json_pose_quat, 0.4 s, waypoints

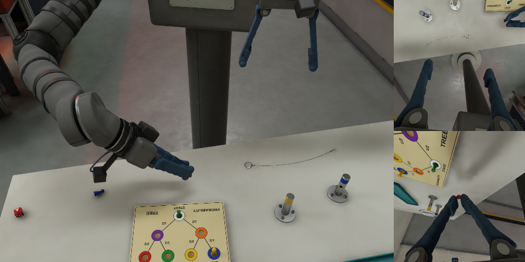R 525 44 77, -27 59 -76, -72 -65 -25, 7. L 358 211 265, 0 0 -100, 6 -100 0, 124. Camera 931 179 634, -68 -17 -72, -21 98 -3
{"right": {"position": [0.525, 0.044, 0.077], "rotation": [0.240, -0.874, 0.343, 0.246], "gripper": 0.007}, "left": {"position": [0.358, 0.211, 0.265], "rotation": [0.001, -1.000, -0.029, 0.000], "gripper": 0.124}}

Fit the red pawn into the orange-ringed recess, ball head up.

{"right": {"position": [0.565, 0.070, 0.079], "rotation": [0.125, -0.961, 0.246, 0.017]}, "left": {"position": [0.358, 0.212, 0.265]}}
